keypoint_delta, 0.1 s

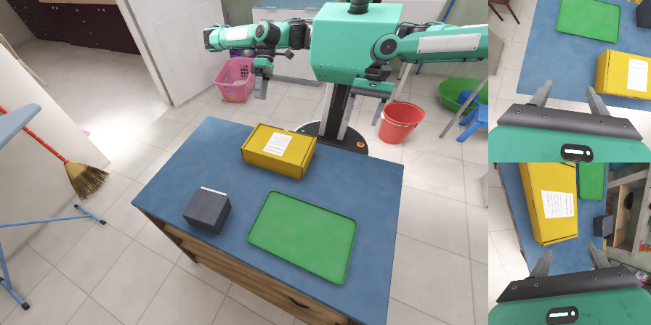R 1 487 719, -20 78 -59, -26 -62 -74, 70. L 320 516 572, -25 84 -47, -88 -1 47, 70. Base. Camera 1508, -10 77 64, 99 12 0

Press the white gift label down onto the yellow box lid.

done
